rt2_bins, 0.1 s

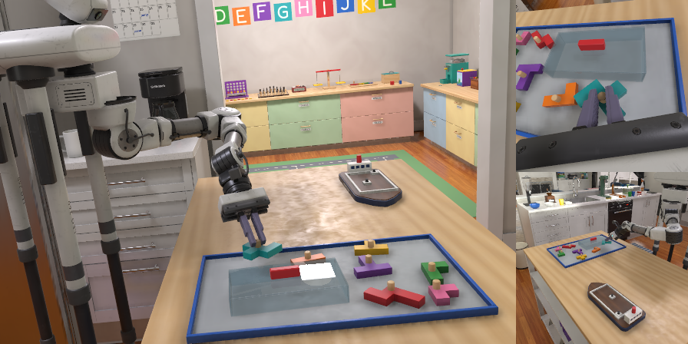R 597 -289 80, 27 -72 -64, -94 -34 -1, 13. Base. Camera 639 -1359 525, -2 97 -26, 100 0 -9

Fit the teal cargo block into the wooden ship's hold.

0 130 131 130 128 128 131 255 128 128 128
